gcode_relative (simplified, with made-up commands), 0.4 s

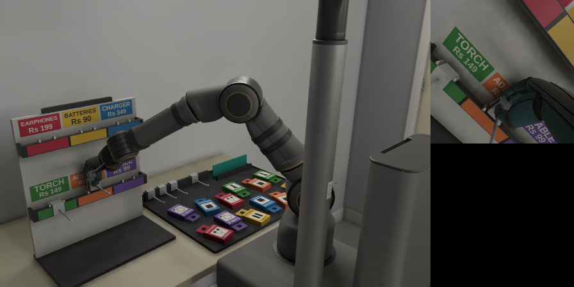R 563 291 199, 28 0 -96, 96 2 28, 16, tips 14 44 100, 18 72 105, 3 73 105. Base. Camera -415 714 682, 70 -63 -34, -67 -75 0

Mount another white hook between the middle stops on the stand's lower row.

G91 G1 X0.4 Y0.6 Z-15.8 A0.0 B0.0 C0.0 S1.2
